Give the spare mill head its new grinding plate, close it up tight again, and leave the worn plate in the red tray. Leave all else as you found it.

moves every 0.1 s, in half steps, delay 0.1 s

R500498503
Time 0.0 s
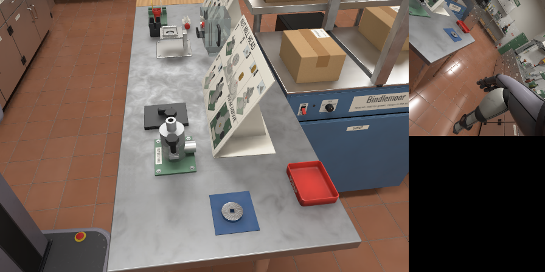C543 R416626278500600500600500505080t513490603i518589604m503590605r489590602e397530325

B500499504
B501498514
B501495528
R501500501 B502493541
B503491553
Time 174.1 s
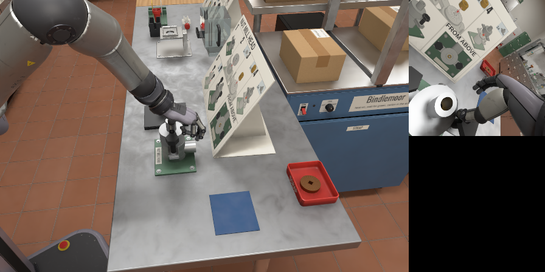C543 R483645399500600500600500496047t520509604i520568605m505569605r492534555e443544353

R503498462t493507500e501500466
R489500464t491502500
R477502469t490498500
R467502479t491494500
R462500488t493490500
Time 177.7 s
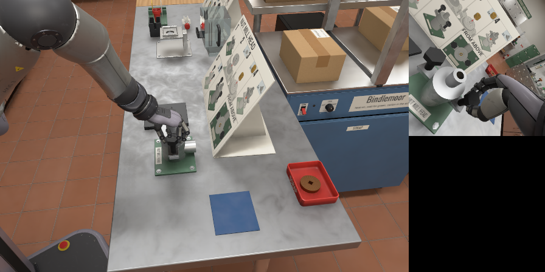C543 R473644396500600500600500506023t508523603i521558605m504559605r492534553e441542347

R496496501499626501500t512535483i496480493m500479491r500500498
R497496500499626501500t514532485i496483494m500481492r500500498
R496496498500626500500t515528489i496486496m501485495r500500498
R496496498500604500500t516524492i496489497m502489496r500500498
R497496500500570500500t517521494i497490498m501491497r500501498
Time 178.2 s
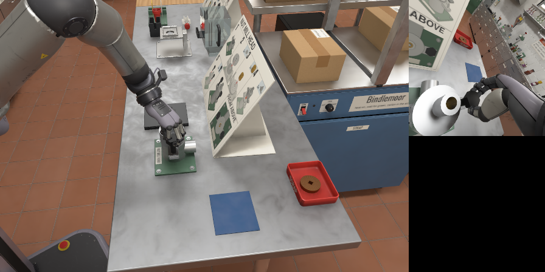C543 R473644396500600500564500423022t504523603i521557605m505558605r492534549e443546364

R497498500500540500500t518517495i497491498m499492497r500501498
R499496501500522500500t517514496i497492498m499493498
R499498501500516500500t515512497i497493498m499495498r500501499
R499498501500514500500t514511498i497493498
R499498501500512500500t516514496i497491497m500494498
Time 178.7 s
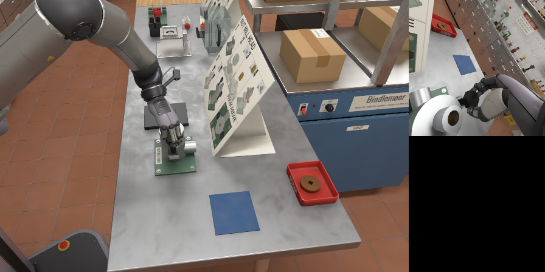C543 R473644396500600500548500412023t505522603i521558605m505557605r492536547e444548366

Rt517518495i497489497m500493498
Rt518520494i497488497
R500496503t519524492i497486496m500491497
Rt519525491
Rt519524491
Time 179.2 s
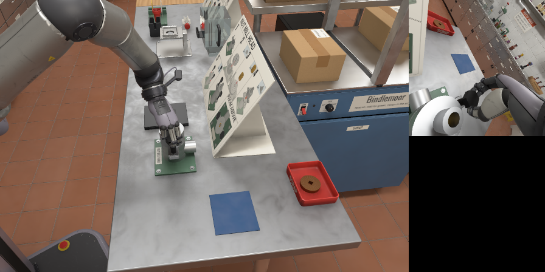C543 R473644396500600500546500411022t506522603i521558605m505557605r492536547e444549366

Rt513516496i498490498m499494498
Rt504505499i499497499m500498499
Rt500499500i500501500m500501500
Rt500498500i500502500m500502500
Rt502497500i500504500m500503500
Rt502495500i499505500m500504500
Rt506493501i499505500m500506500r500499504
